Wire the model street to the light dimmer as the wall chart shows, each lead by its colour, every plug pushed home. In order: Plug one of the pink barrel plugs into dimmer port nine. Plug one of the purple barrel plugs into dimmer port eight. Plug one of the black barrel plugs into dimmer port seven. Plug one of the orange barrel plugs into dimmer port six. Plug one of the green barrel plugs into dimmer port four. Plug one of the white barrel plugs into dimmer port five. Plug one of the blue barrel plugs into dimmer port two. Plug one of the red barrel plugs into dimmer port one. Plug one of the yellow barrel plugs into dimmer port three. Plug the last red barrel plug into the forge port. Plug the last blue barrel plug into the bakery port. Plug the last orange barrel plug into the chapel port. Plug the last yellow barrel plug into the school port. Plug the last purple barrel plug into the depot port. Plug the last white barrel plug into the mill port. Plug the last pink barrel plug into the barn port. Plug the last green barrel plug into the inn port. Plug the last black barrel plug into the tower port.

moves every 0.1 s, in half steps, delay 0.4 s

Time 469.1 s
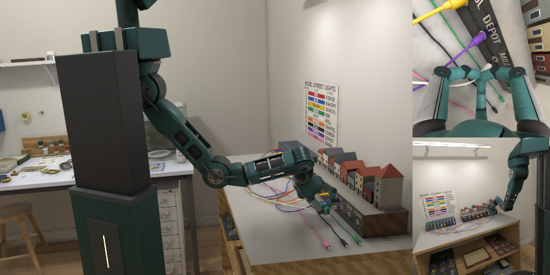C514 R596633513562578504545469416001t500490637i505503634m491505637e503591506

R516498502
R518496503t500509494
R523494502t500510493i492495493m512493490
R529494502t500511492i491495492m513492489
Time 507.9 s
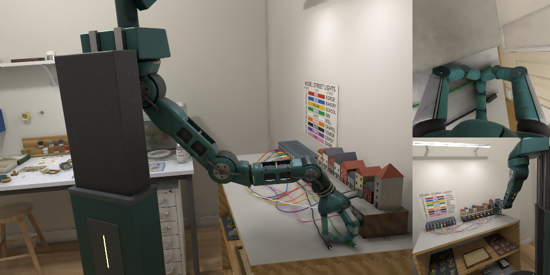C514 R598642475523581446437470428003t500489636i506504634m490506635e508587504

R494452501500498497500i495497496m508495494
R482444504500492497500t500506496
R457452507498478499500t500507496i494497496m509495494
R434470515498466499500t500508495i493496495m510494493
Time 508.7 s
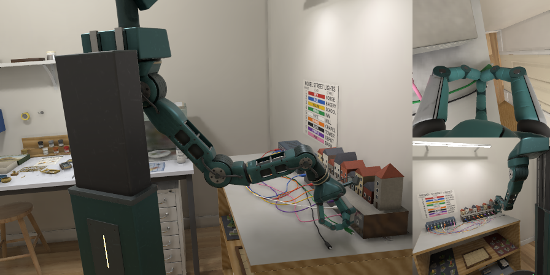C514 R595632475527581447440471425001t500490636i505503633m490506635e503591504

R454496568500458500500
R468496576500462500500
R474496581500464500500
R476496578500466500500
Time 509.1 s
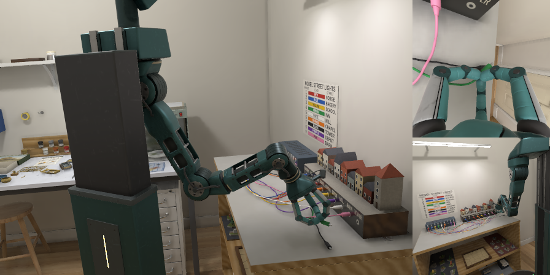C514 R577627483545579459469471409001t500490636i505503634m491505636e487601505

R482496564500472500500t500509494i492496494m511494491
R487496548500478500500t500508495i494496495m510494493
R492498527500488500500t500507495i494497496m509495493
hold
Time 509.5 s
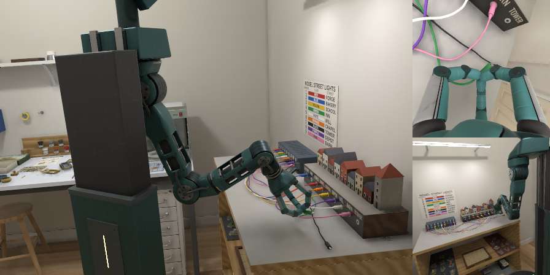C514 R569626499555579473497470405001t500490636i505503634m491505636e478604508

Rt500508495
hold
R500500503
R500500523500494500500
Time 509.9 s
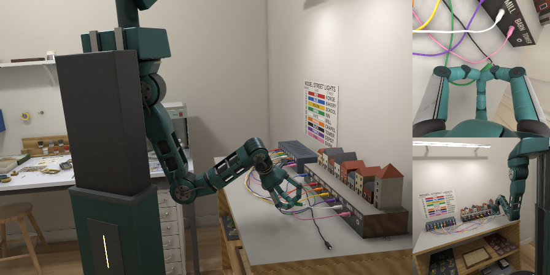C514 R566625509559579482512470405001t500490636i505503634m491505636e476605511

R502500544500490500500
R503500562500486500500
R501500571498484499500
R502500574498482499500
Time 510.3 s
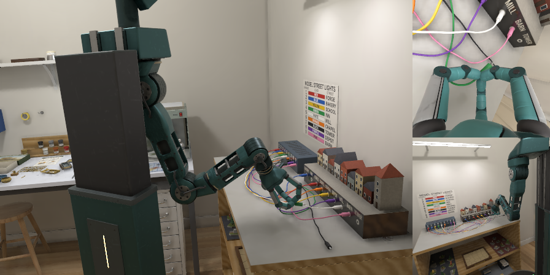C514 R566625510559579483512470405001t500490637i505503634m491505637e476605511

R503498575500482500500
R503498575501482498500
R504500574501482498500
R506500572500484500500
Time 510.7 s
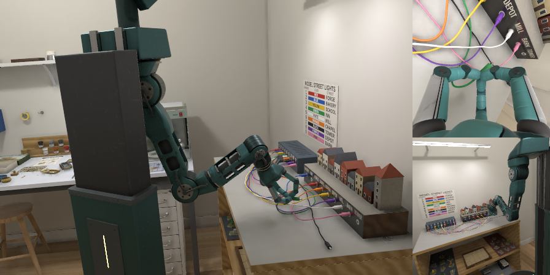C514 R567625522561578488521469407001t500490637i505503634m491505637e476605513

R508498572500486500500
R511500571500486500500
R515502569501488498500
R519504564501490498500
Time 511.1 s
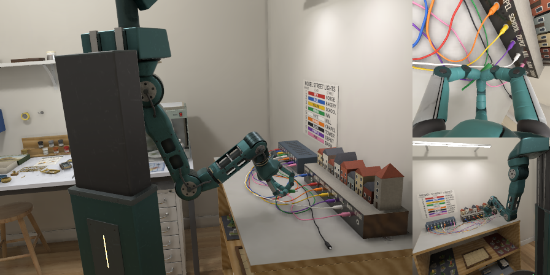C514 R567625539563578496533469411001t500490637i505503634m491505637e478604517

R523504562500492500500m509495493
R527504561502494501500
R531506559i493496494m510494492
R535506554
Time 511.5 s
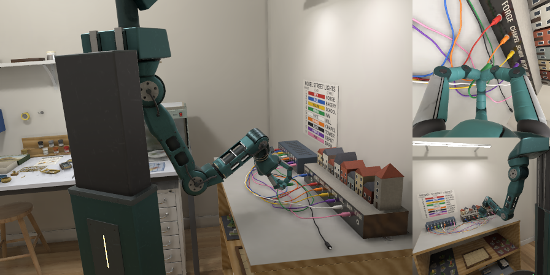C514 R570626554563578501541468415001t500490637i505503634m491505636e483602522

R534506551t500509493i492495493m511494491
R535508549t500510493i491495493m512493490
R537510543i490494492m513493489
R537514531
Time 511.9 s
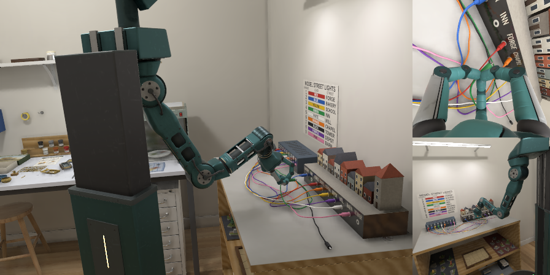C514 R575627568562578504545469416001t500490637i505503634m491505636e489599528

R537518518t500511492
R534518508
R529516502
R516510499t500509494i492495494m511493491
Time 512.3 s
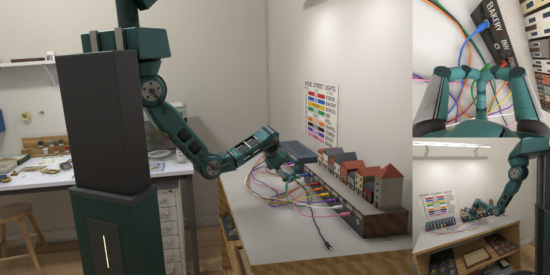C514 R582628577562578504545469416001t500490637i505503634m491505637e497593534

Rt500508495i493496495m510495493
hold
hold
R503500500
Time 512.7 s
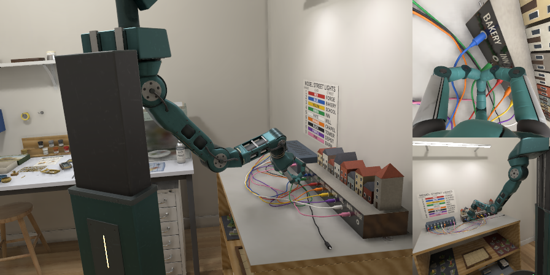C514 R591633581562578504545469416001t500490637i505503634m491505637e503588536

R508500499
R513500500
R514498501
R516498502
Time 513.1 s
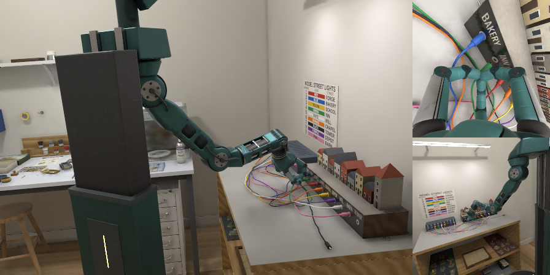C514 R591633581563578505545469416001t500490637i505503635m491505637e503588536

R518496503
R523494502t500509494i492495494m511494491
R527496501t500510493i491495493m512493490
R526496499500500497500t500511492i490494492m514492489
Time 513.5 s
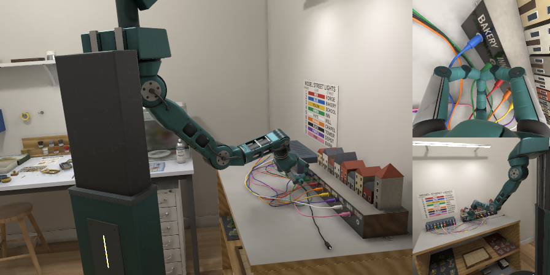C514 R593633581562578505545469416001t500490637i505503635m491505637e505586537

R521496498
R508500499
R498500499m514492488
R494502498
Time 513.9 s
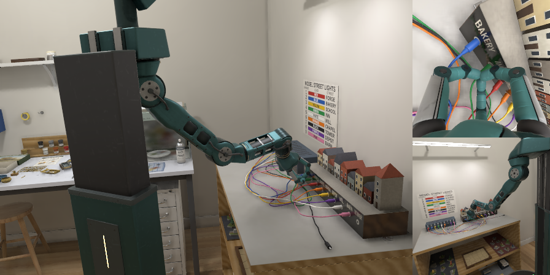C514 R595633581562579505546469416001t500490637i505503634m491505637e508583538

R491502498t500510493i491495493m512493490
Rt500509494i493496495m510494492
Rt500510493i492495493m511493490
Ri490495492m513493489
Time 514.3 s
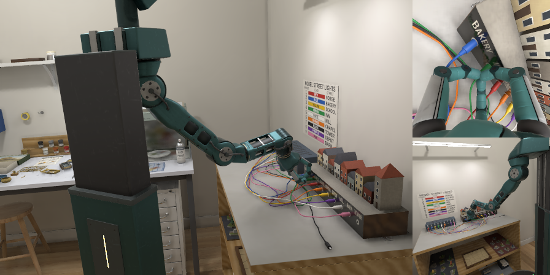C514 R596633581563578505545469416001t500490637i505503635m491505638e507584537

Rt500512492i489494491m514492488
Rt500511492
Rt500507494i494496494m510494491
Rt500500497i502501499m502499496
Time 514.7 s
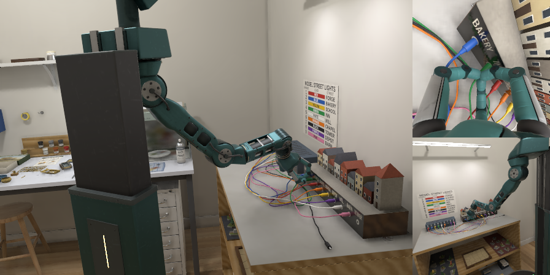C514 R596633581563577505545468416001t500491637i505503635m491505638e506585537

Rt500495499i507504501m496502498
Rt500494500i508505502m495503499
R497500500
Rt500498500
hold
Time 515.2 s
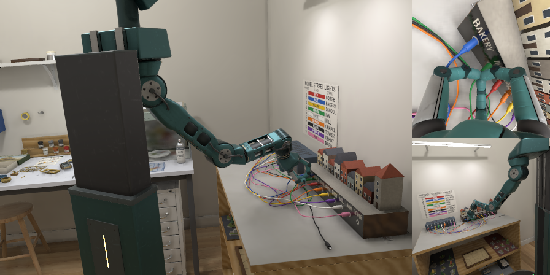C514 R595633581563578505545469416001t500490636i506503634m491505637e506585537

R500498500
R496486499
R491472496500502500500
R485464476500512500500m501500500
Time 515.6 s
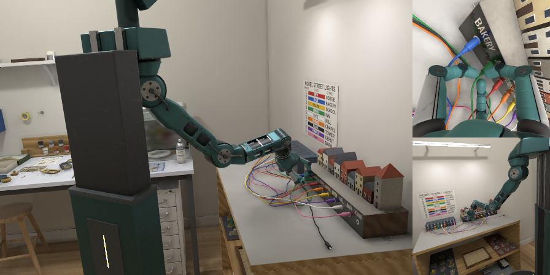C514 R595633581563578505545469416014t500485637i513508637m486508636e506585537

R483466450500524500500
R484480422502536501500
R486494406502544501500
R488500400502546501500
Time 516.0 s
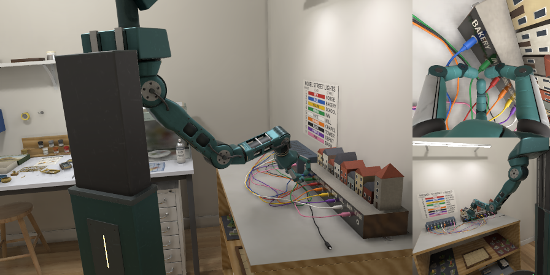C514 R594629580563578504544469416014t500485636i513508637m486508636e505586537

R489500402499546502500
R489500402499548502500
R488500400502548501500
R488500400502548501500
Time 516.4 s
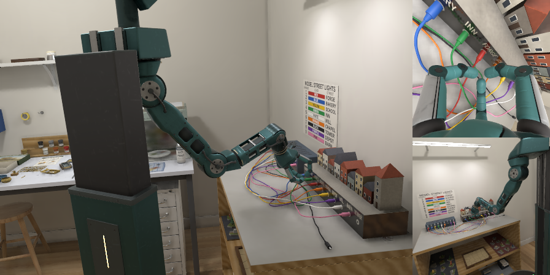C514 R590626562561578487519470407014t500485636i513508637m487508636e500592532

R488500400500546500500
R488502400499546502500
R490502400499548502500
R490500400500548500500
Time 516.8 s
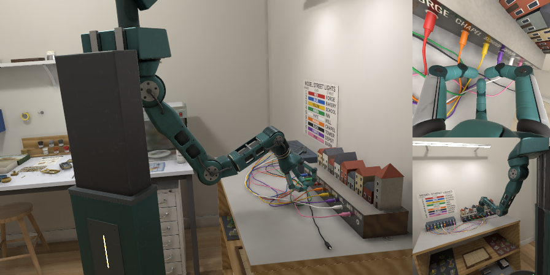C514 R587626540552579468486471405014t500485636i513508637m487508636e495596526

R489500399502546501500
R489502399500546503500
R489502399499546502500
R489502402500546500500
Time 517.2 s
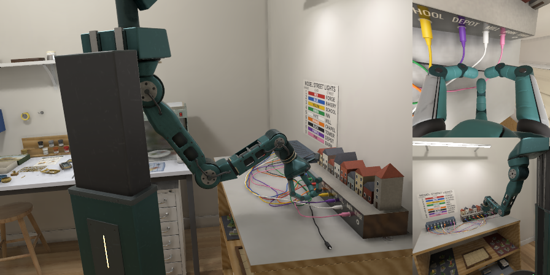C514 R585626517537580452454471416014t500485636i513508637m487508636e494597521

R490502407500542500500
R492500424499536502500
R495500444499526502500
R497500470500514500500
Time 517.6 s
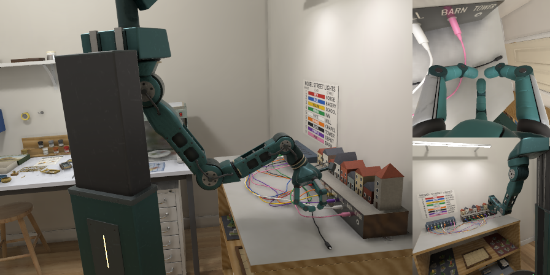C514 R582626495517581444428471437014t500485636i513508637m487508636e496596516

hold
R497500500
hold
R500502500
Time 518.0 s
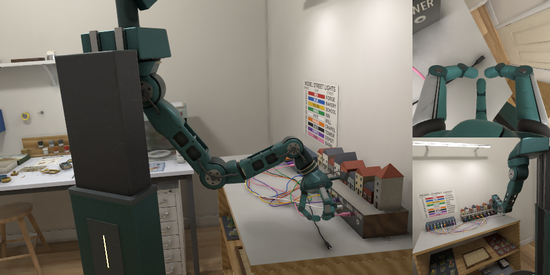C514 R580627481504581441416470454014t500485636i513508637m487508636e500594511

R500512493
R501524486
R500538477
R502546474
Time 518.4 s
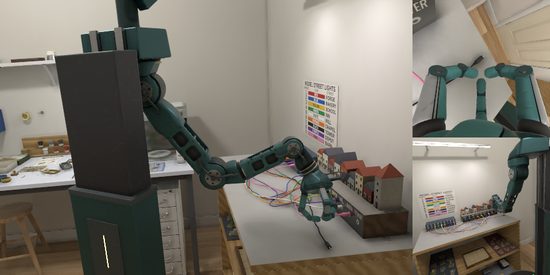C514 R580627480503581441415471456014t500485636i513508637m487508636e500594510

R501546478
R500540487
R501532496
R500524500
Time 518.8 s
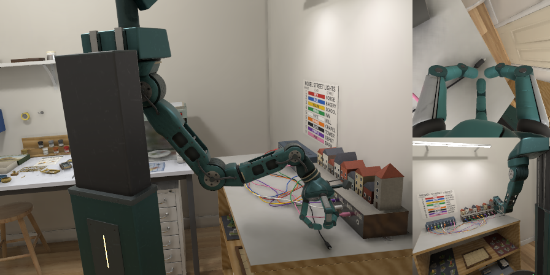C514 R580633476502581441415470456014t500485636i513508637m487508636e500594509

R500514500
hold
Rt500505500i495497500m503498501
hold
